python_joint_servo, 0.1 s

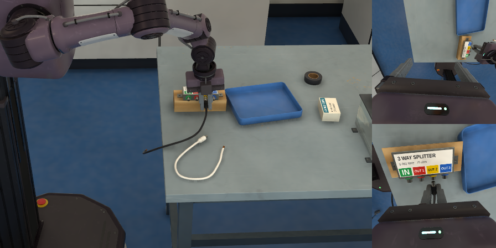R joints 106 -2 -128 79 -48 18 79, 523 45 52, 8 9 -99, 99 9 9, 12. L joints -34 146 36 83 -82 45 120, 524 322 332, 0 0 -100, 0 -100 0, 110. Torso joints 706. Camera 468 -1499 1160, 0 79 -61, 100 2 3
right.servo_j([1.846, -0.037, -2.235, 1.372, -0.846, 0.322, 1.382])
right.gripper.move(0.012)
left.servo_j([-0.596, 2.551, 0.636, 1.447, -1.439, 0.779, 2.100])
left.gripper.move(0.110)
torso.move(0.706)

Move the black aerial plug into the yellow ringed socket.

right.servo_j([1.845, -0.039, -2.235, 1.369, -0.847, 0.323, 1.382])
right.gripper.move(0.000)
